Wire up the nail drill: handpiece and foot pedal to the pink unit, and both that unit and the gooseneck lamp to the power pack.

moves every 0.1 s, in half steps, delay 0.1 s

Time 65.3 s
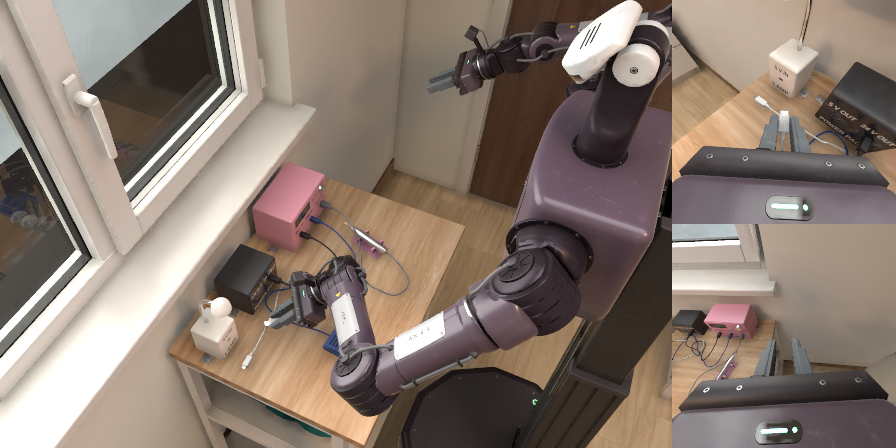C550 R554745560421557524528500596022e674675519 L461810433424564489485500599016e509733360

L500508537502538499500
L498510538500538500500
L497510536500536500500
L493512533502536499500
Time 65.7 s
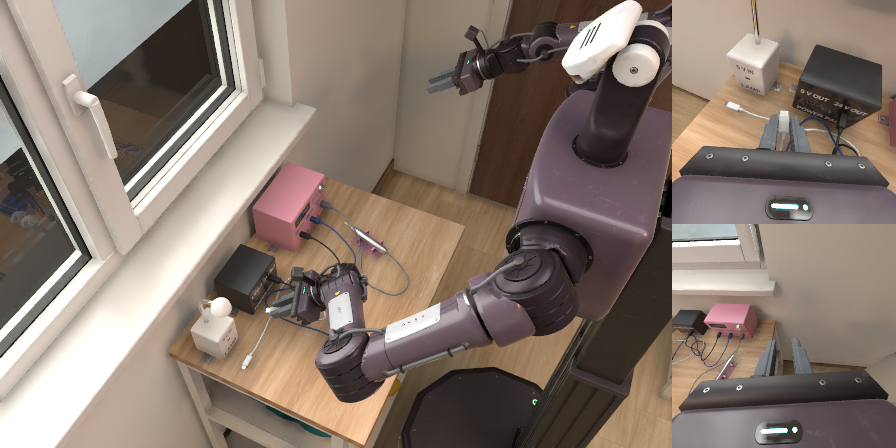C550 R554745560421557523528500596022e674675519 L461812442424564511515500599016e503724362

L491514530502536499500
L488512523500528500500
L485506515501520502500
L490502510
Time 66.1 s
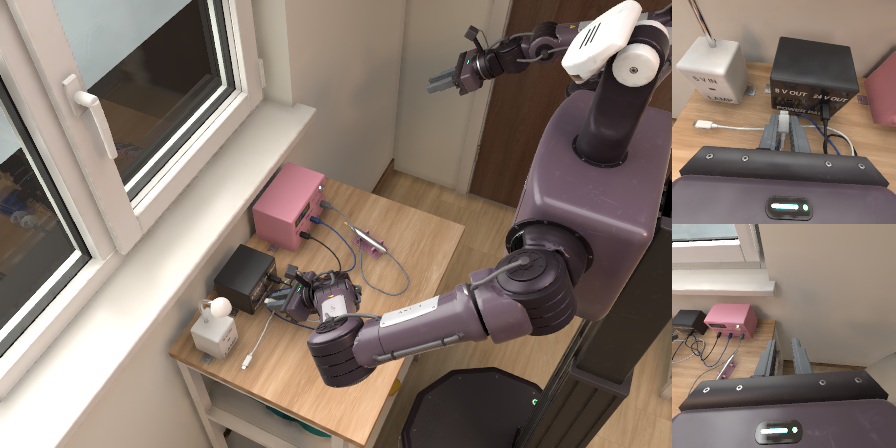C550 R554745560421557524528500596022e674675519 L459815449430564530539500592016e501719365

L495500503500504500500
L497498499
hold
hold
